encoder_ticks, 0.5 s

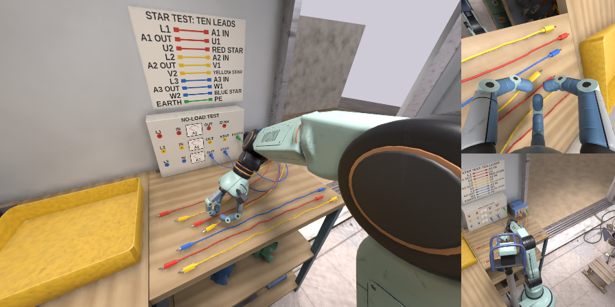R joints 9 1 104 38 80 -64, 403 88 902, -11 60 -79, 77 55 31, 20, tips 0 -18 133, 16 9 133, -15 8 133. Torso joints 40. Base. Head -24 30. Camera 100 173 1307, 79 -35 -51, -41 -91 0
2156,2059,3228,2483,2953,1321,20,0,-18,133,16,9,133,-15,8,133,40,0,0,2048,1774,2395

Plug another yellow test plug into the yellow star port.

2124,2066,3268,2498,2897,1325,20,0,-18,133,16,9,132,-15,8,133,40,0,0,2048,1775,2395
